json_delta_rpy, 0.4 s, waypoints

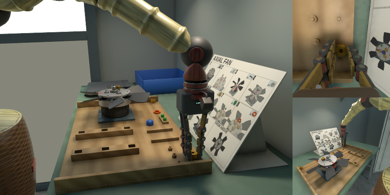R 698 -302 37, 0 0 -100, 100 -4 0, 23. Base. Camera 416 -909 387, 23 93 -28, 97 -24 -3

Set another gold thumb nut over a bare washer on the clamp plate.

{"arm": {"position": {"x": -13.2, "y": 31.2, "z": 38.5}, "rotation": {"roll": 0.2, "pitch": 0.3, "yaw": 3.0}, "grip": 0.14}}
